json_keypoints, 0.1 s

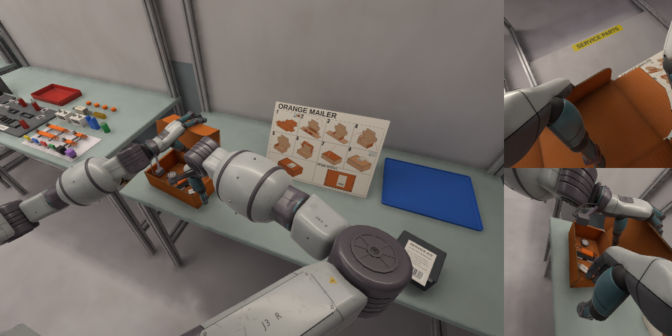R 650 -20 104, -7 -9 -99, 61 78 -11, 57, tips 21 20 153, 30 98 155, 6 96 154. L 847 105 177, 75 -24 -61, -58 19 -79, 119, tips 21 14 152, 30 -131 152, 5 -130 154. Base. Camera 221 -422 772, 64 30 -71, 39 -92 -3
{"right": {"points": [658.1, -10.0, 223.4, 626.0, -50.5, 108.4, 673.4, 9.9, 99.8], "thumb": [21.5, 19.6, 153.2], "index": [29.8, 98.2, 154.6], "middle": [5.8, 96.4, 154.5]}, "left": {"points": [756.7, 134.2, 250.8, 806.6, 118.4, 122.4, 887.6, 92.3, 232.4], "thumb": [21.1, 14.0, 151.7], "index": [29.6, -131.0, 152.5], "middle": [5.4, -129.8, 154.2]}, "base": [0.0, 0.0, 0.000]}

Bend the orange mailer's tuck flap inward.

{"right": {"points": [659.3, -10.0, 222.6, 626.5, -51.2, 107.8, 674.8, 10.4, 98.9], "thumb": [21.4, 17.6, 153.2], "index": [29.8, 97.1, 154.4], "middle": [5.8, 98.4, 154.5]}, "left": {"points": [758.6, 133.7, 244.0, 809.0, 117.5, 117.1, 887.8, 91.9, 222.6], "thumb": [21.1, 9.0, 152.7], "index": [29.6, -119.0, 156.5], "middle": [5.4, -127.8, 154.2]}}
